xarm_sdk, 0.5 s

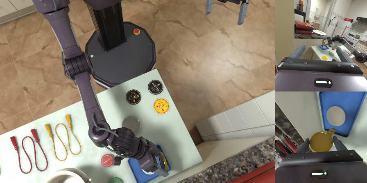R 729 -189 856, 65 34 -68, -76 17 -63, 82. L 418 244 1058, 72 -69 -7, -67 -71 20, 110. Camera 640 -230 1713, -22 13 -97, 51 86 0
right.set_servo_cartesian([729.2, -188.8, 856.5, -137.0, 21.5, -83.5])
right.set_gripper_position(630)
left.set_servo_cartesian([417.8, 244.4, 1058.0, 109.3, -77.5, 27.2])
left.set_gripper_position(850)

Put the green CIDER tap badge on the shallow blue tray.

right.set_servo_cartesian([695.5, -140.9, 849.0, -131.4, -10.9, -44.7])
right.set_gripper_position(540)
left.set_servo_cartesian([417.4, 244.6, 1058.0, 109.3, -77.6, 27.2])
